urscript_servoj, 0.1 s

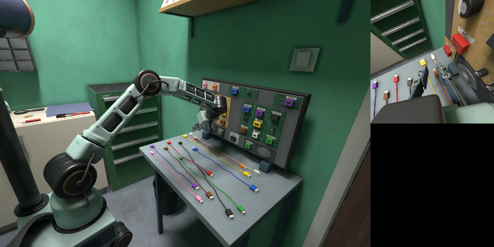R joints -8 46 -27 72 69 75 -108, 694 106 84, 24 68 -70, 94 -33 0, 28. Torso joints 147. Base. Camera -14 -516 488, 65 67 -37, 72 -69 2
servoj([-0.1347, 0.8054, -0.4731, 1.2543, 1.2015, 1.3044, -1.8767])
rq_move(203)
set_torso([0.147])
set_base([0.000, 0.000, 0.0000])

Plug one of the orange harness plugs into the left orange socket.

servoj([-0.1275, 0.8298, -0.4578, 1.2376, 1.2110, 1.2992, -1.8999])
